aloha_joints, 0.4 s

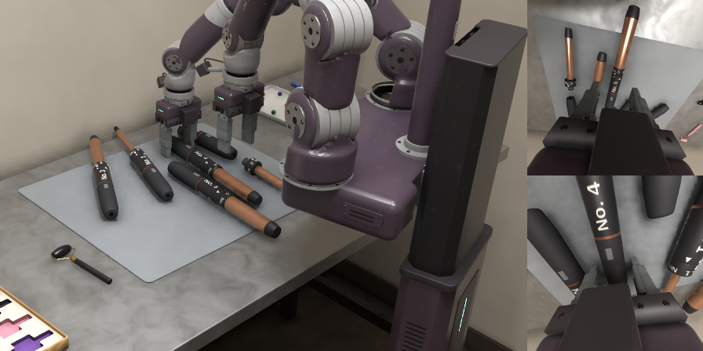R joints -13 47 39 53 0 41 -147, 526 -80 867, -1 0 -100, 34 94 0, 56. L joints -30 -4 42 113 0 29 -165, 301 51 1009, 0 0 -100, 26 97 0, 56. Torso joints 768. Base. Camera -467 1422 1814, 40 -78 -49, -87 -49 7
[-0.524, -0.069, 0.738, 1.964, -0.004, 0.512, -2.875, 0.59, -0.230, 0.828, 0.678, 0.930, 0.003, 0.712, -2.564, 0.59, 0.768, 0.000, 0.000, 0.000]

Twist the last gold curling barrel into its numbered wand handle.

[-0.525, -0.070, 0.738, 1.965, -0.004, 0.511, -2.874, 0.59, -0.224, 0.732, 0.673, 0.983, 0.003, 0.760, -2.517, 0.59, 0.768, 0.000, 0.000, 0.000]
